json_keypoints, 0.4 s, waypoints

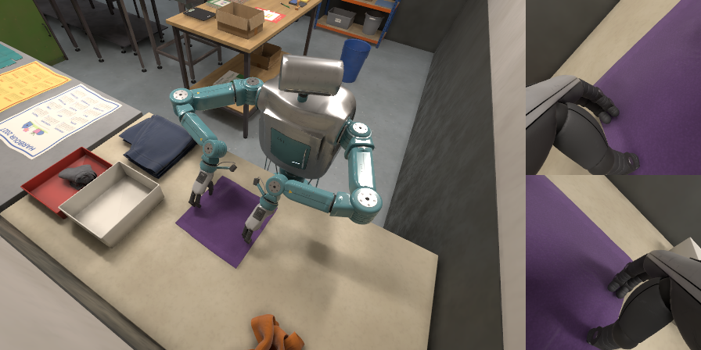R 567 -159 820, 1 0 -100, 100 -2 1, 56, tips 15 12 125, 21 82 125, 4 83 125. L 569 83 819, 1 0 -100, -100 1 -1, 56, tips 15 -12 124, 21 -82 125, 4 -82 125. Base. Camera 923 282 1684, -55 -29 -79, -54 84 7
{"right": {"points": [566.3, -159.3, 939.9, 529.5, -158.3, 819.6, 605.4, -159.6, 820.3], "thumb": [15.3, 11.6, 124.8], "index": [20.9, 82.3, 125.4], "middle": [4.1, 82.7, 125.1]}, "left": {"points": [568.4, 83.6, 939.1, 531.7, 83.8, 818.8, 607.3, 82.9, 819.5], "thumb": [15.0, -11.6, 124.1], "index": [21.4, -82.1, 125.3], "middle": [4.4, -82.2, 125.4]}, "base": [0.0, 0.0, 0.000]}

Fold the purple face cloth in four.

{"right": {"points": [566.4, -159.2, 933.8, 529.3, -158.2, 813.4, 605.8, -159.4, 814.1], "thumb": [15.4, 11.2, 124.8], "index": [20.9, 82.5, 125.4], "middle": [4.1, 82.9, 125.1]}, "left": {"points": [568.3, 83.5, 933.8, 531.9, 83.7, 813.5, 606.9, 82.9, 814.2], "thumb": [15.1, -11.3, 124.1], "index": [21.4, -82.3, 125.3], "middle": [4.4, -81.6, 125.5]}, "base": [-0.1, -0.2, -0.001]}
